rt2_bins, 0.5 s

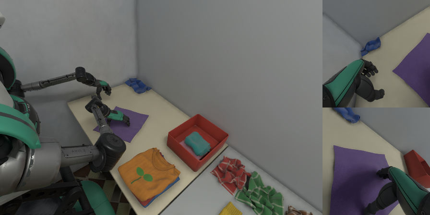R 429 114 19, -2 0 -100, 98 -19 -2, 96, tips 15 -12 123, 21 106 124, 4 105 126, -13 106 122, -28 103 103. L 458 322 99, 2 1 -100, -96 -29 -2, 51, tips 15 -14 124, 21 -80 125, 4 -80 125, -12 -81 122, -27 -83 109. Base. Camera 166 -516 707, 54 55 -63, 76 -65 8

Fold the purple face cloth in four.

0 136 122 148 129 122 152 26 128 138 130 128 124 129 128 128 128 128 123 128 128 123 130 123 119 124 127 128 132 118 128 128 128 128 128 128 128 128 128 128 128 128 128 128 128 128 128 128
